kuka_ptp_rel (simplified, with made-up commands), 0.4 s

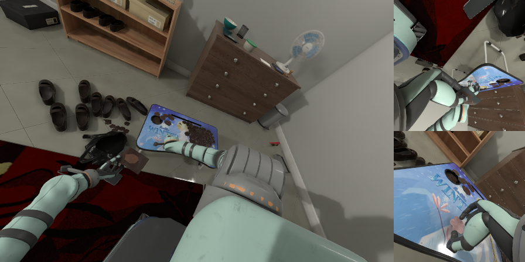R joints 11 42 -9 78 10 -58 112, 399 -525 297, 0 0 -100, 43 -90 0, 19, tips 14 17 91, 14 60 92, 5 37 56. L joints 71 2 -72 45 137 -39 130, 470 -243 436, 19 -98 8, 57 17 80, 0, tips 13 -33 104, 18 -41 105, 3 -44 105. Torso joints 14. Camera 285 -77 1066, 1 -68 -73, -76 -48 44

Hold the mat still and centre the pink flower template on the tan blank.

R: PTP_REL {A1 -2.90, A2 1.40, A3 2.63, A4 6.80, A5 3.69, A6 -4.72, A7 -0.78}
R: GRIP(15.6)
R: SET_middle({middle_x 0.0, middle_y 0.0, middle_z 1.3})
L: PTP_REL {A1 -0.01, A2 -0.04, A3 0.03, A4 -0.09, A5 0.03, A6 -0.06, A7 -0.03}
